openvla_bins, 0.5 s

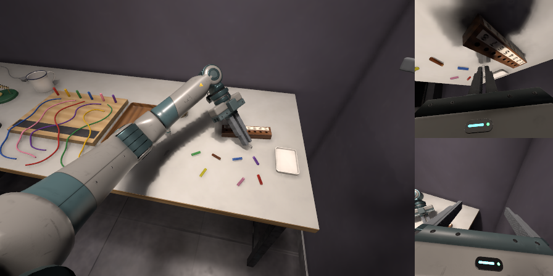R 472 -148 393, -4 -51 86, 100 -3 3, 128. L 141 10 716, 52 83 20, 71 -54 45, 8. Camera 565, 0 -68 -73

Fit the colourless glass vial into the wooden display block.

128 128 128 128 128 128 255 134 115 115 183 167 135 13
